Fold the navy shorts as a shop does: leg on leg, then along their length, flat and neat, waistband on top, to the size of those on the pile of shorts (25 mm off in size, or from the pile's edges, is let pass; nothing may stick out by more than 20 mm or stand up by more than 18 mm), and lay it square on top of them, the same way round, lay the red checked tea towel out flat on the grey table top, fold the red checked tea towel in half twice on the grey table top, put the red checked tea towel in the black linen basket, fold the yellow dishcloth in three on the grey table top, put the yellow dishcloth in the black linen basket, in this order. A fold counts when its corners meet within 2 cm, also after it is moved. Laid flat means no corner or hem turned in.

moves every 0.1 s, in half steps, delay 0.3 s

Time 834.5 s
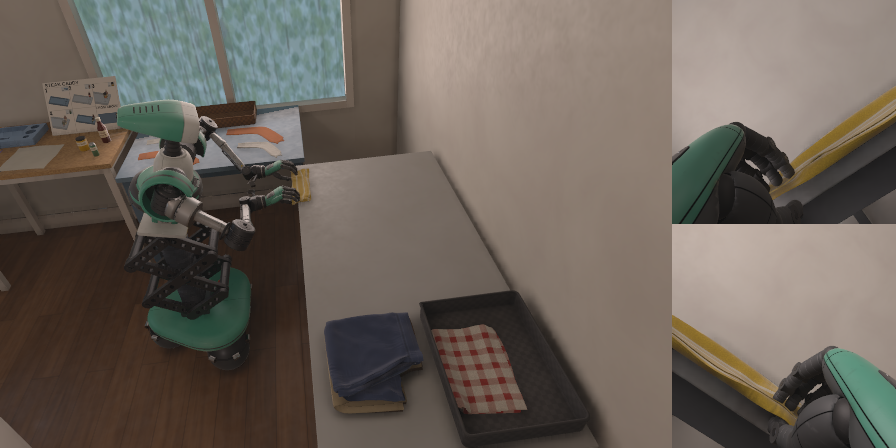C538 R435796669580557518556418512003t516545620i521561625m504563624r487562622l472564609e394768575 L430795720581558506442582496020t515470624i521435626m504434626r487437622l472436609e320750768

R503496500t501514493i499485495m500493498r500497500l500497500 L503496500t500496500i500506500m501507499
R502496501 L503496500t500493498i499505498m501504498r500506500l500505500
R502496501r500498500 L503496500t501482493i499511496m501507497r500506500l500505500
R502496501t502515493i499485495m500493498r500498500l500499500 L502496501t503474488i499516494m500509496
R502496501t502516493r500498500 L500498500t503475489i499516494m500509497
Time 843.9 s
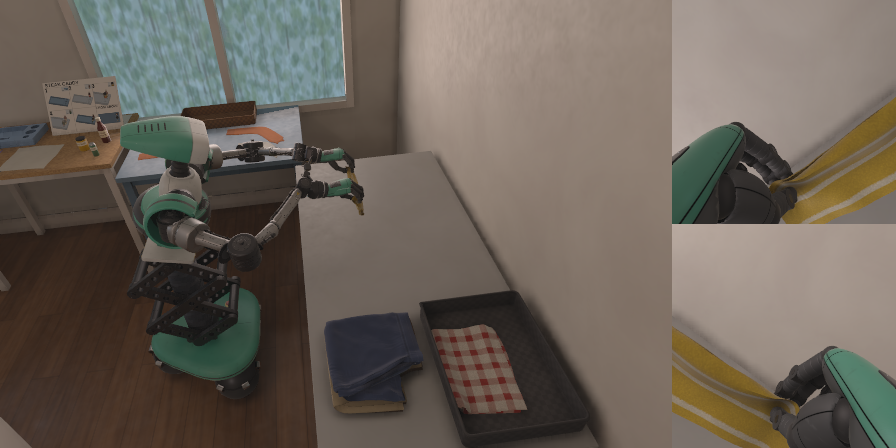C538 R507751593555582513580443518000t518546621i523560626m503560625r488553621l473555609e417737509 L502749644557582504418557495000t515457622i520443625m504444625r487449622l472447609e394750696

B521434499
B522432499
R500498500 B523430499
B523429499
B523428499
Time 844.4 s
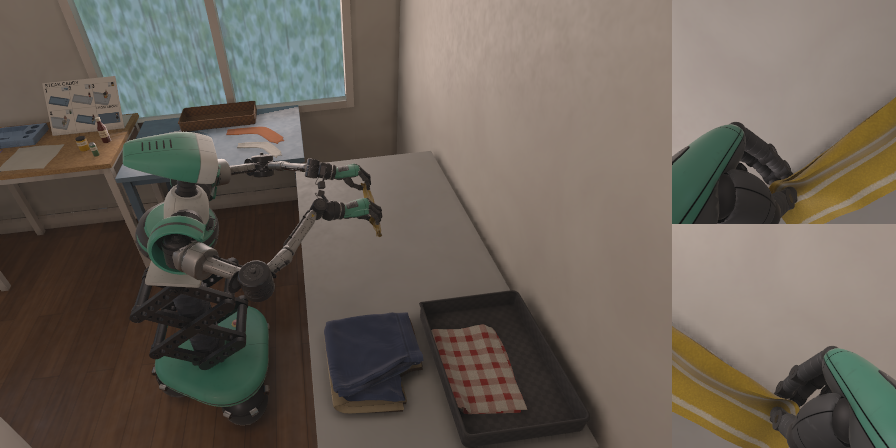C538 R522751559555582512580443518000t518546621i523560626m503560625r488553621l473555609e431737476 L517749610557582504418557495000t515457622i520443625m504444625r487449622l472447609e410750663

B523428499
B523427499
B523427499
B523428499
B523429499
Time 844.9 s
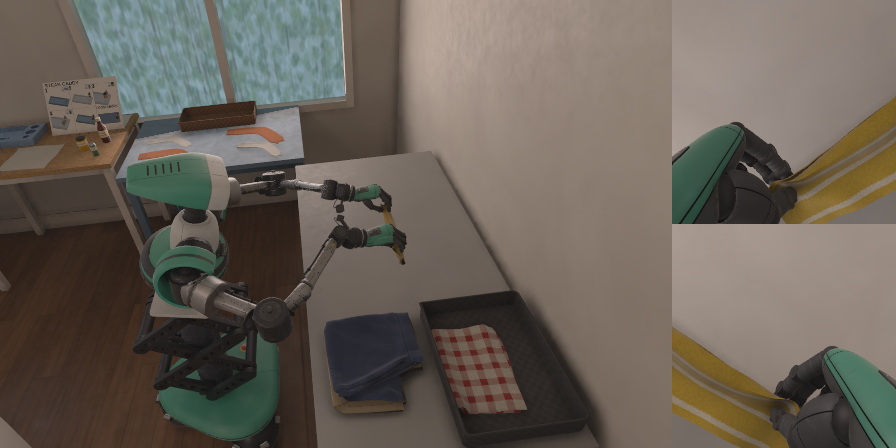C538 R537751525555582512580443517000t518546621i523560626m503560625r488553621l473555609e444737446 L532749576557582504418557495000t515457622i520443625m504444625r487449622l472447609e423750633

B523429499
B522430499
B521432499
B521435499
B520437499
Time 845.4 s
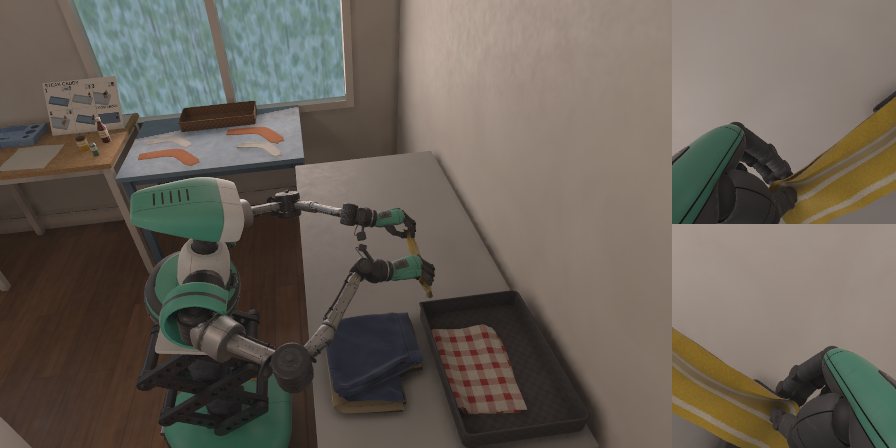C538 R553751488555582512581443517000t518546621i523560626m503560625r488553621l473555609e460737409 L549750539557582504418557496000t515457622i520443625m504444625r487449622l472447609e440750596

B520439499
B519442499
B518445499
B516448499
B515452499
